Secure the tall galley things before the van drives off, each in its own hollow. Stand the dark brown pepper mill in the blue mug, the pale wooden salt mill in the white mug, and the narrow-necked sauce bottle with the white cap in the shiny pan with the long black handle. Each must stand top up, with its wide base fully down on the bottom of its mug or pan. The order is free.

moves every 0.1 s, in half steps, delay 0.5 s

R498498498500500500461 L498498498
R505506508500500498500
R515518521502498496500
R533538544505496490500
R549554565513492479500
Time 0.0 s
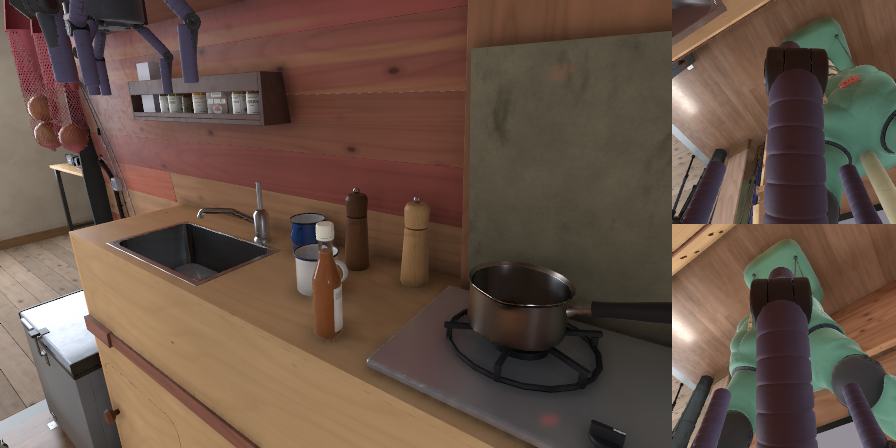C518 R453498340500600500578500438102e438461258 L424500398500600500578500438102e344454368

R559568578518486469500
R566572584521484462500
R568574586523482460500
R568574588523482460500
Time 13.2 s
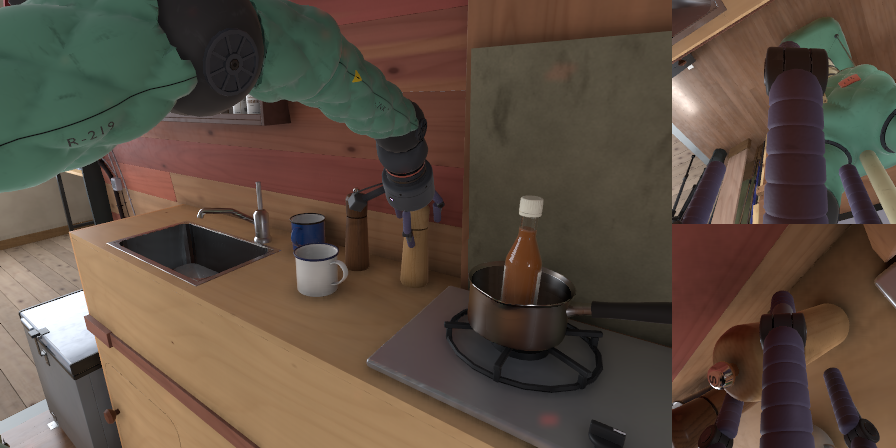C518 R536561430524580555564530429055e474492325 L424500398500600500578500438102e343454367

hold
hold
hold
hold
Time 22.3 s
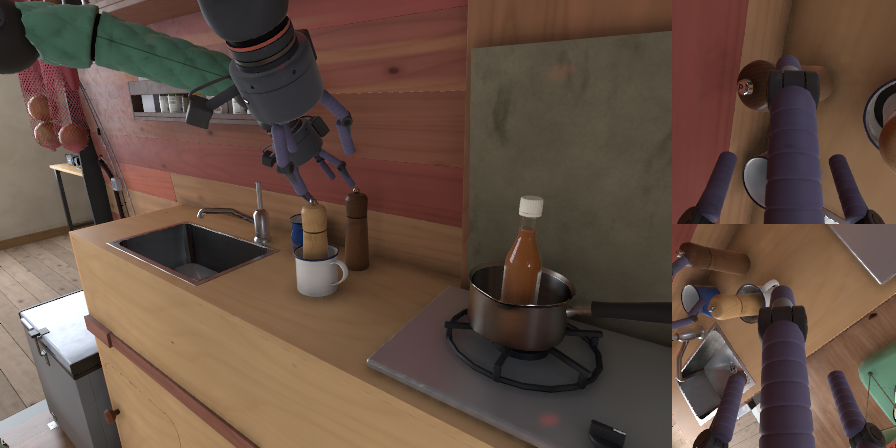C518 R492521374524580555564530429078e438462262 L498549448553580527503530405085e391483393

L502506502502500498460
L500500500500500500500
L498498500500500500460
L498496500500500500460
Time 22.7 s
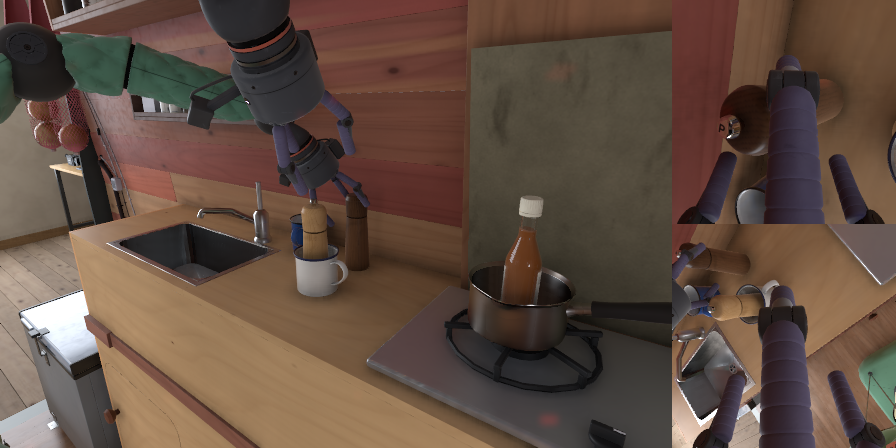C518 R492521374524580555564530429078e438462262 L505560451553580527503530405085e397491395

L496496500500500500490
L496496498500500500490
L496496498500500500490
hold
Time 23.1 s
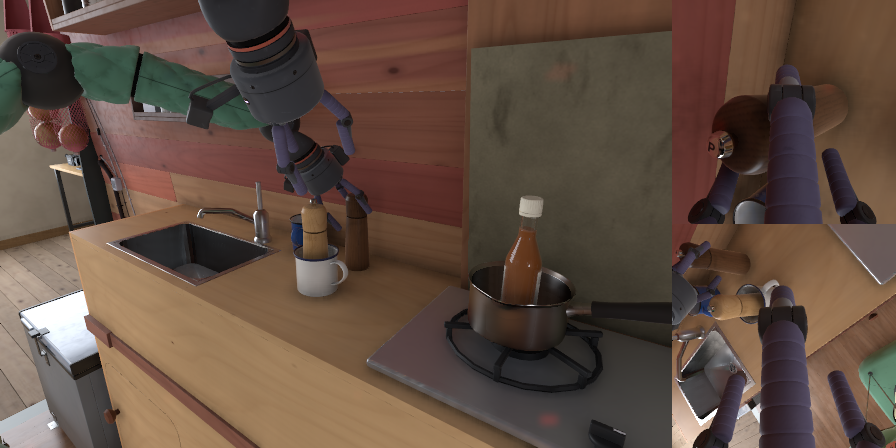C518 R492521373524580555564530429078e438462262 L506562452554580527503530405055e398492395

hold
hold
hold
L498480500
L498460500
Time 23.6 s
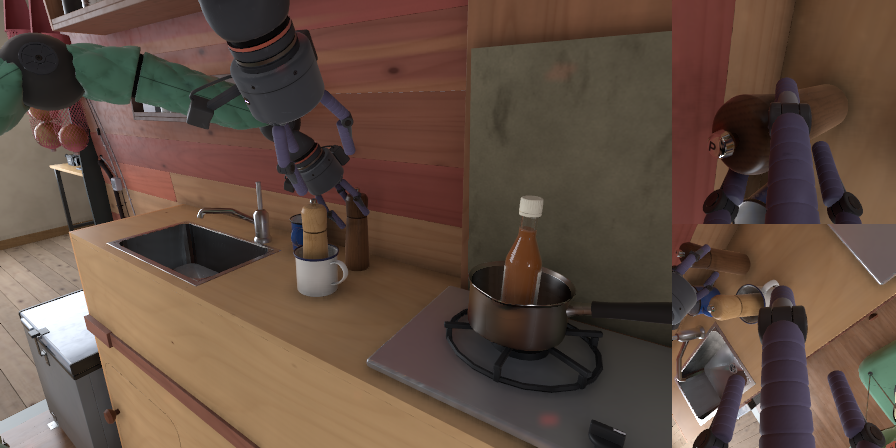C518 R492521374524580555564530429078e438462262 L506561452554580527503530405054e398491395

L498430500
L496408498
L494394498
L496394498
L496412498
L498432500
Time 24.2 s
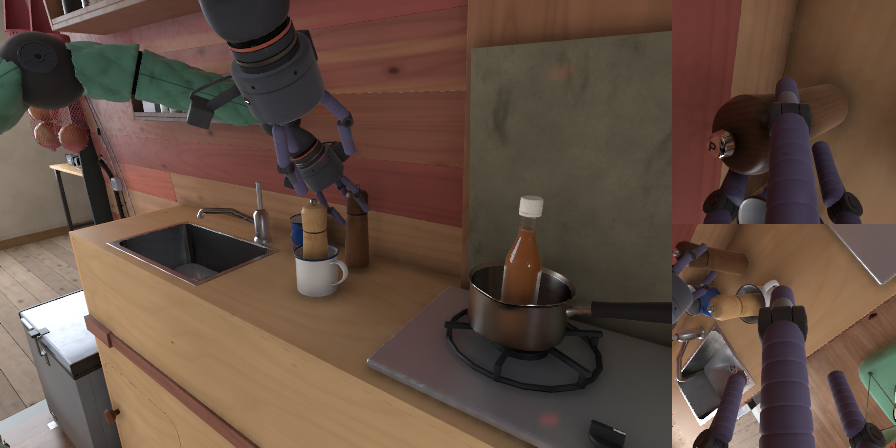C518 R492521374524580555564530429078e438462262 L506557452553580527503530405054e398490395

L496460500
hold
hold
hold
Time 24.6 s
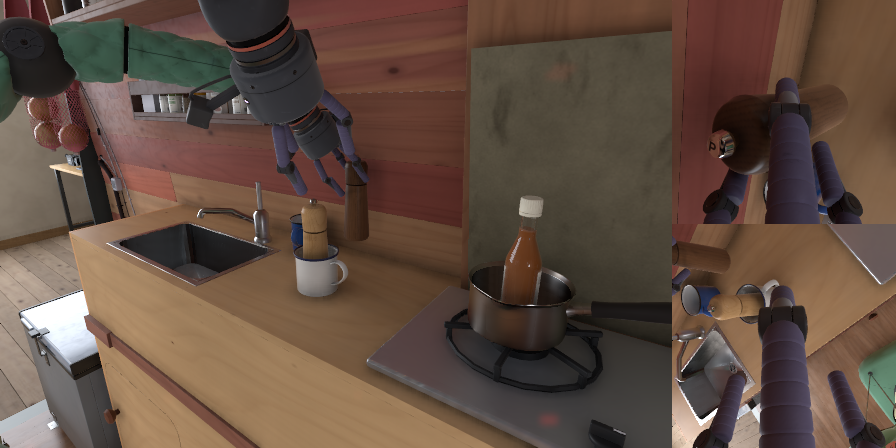C518 R492521373524580555564530429078e438462262 L506540452553580527503530405054e397487392

hold
L480494507500498498500
L459492517500494498500
L430488533500482500500
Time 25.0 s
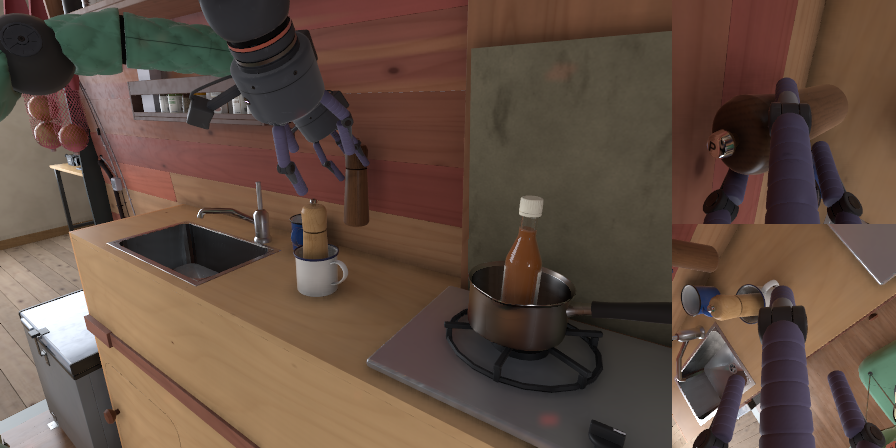C518 R492521374524580555564530429078e438462262 L506536452554580527503530405054e397486392

L407484544500472500500
L396482555500462500500
L394484563500458500500
L407486575500456500500
L426488583500458500500
